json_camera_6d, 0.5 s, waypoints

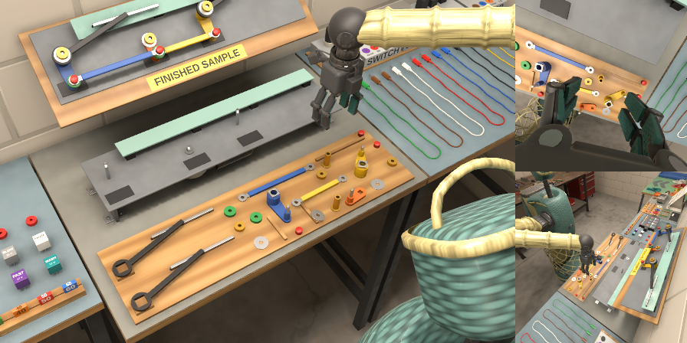R 180 -138 1372, -3 66 75, 79 -44 42, 75. Camera 1120, 3 -66 -75
{"arm": {"position": [0.180, -0.138, 1.372], "rotation": [-0.607, -0.608, 0.511, 0.794, -0.441, 0.419], "gripper": 0.075}}

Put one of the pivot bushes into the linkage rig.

{"arm": {"position": [0.178, -0.069, 1.450], "rotation": [-0.607, -0.608, 0.511, 0.794, -0.442, 0.418], "gripper": 0.032}}
